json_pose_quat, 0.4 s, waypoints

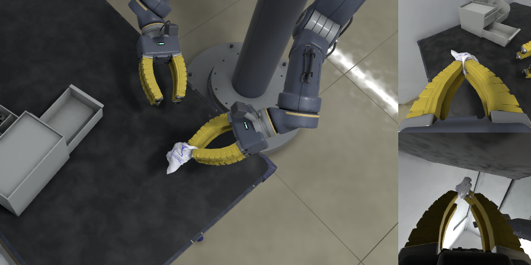R 630 85 93, 55 81 -21, -84 53 -13, 31. L 692 222 114, 77 -46 -44, -52 -86 -1, 0. Camera 1103 449 1115, -40 -22 -89, -68 73 12
{"right": {"position": [0.630, 0.085, 0.093], "rotation": [0.574, -0.409, 0.661, 0.257], "gripper": 0.031}, "left": {"position": [0.692, 0.222, 0.114], "rotation": [0.138, 0.817, -0.230, 0.511], "gripper": 0.000}}

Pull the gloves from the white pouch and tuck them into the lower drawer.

{"right": {"position": [0.627, 0.089, 0.091], "rotation": [0.599, -0.402, 0.662, 0.203], "gripper": 0.030}, "left": {"position": [0.692, 0.223, 0.119], "rotation": [0.104, 0.829, -0.347, 0.426]}}
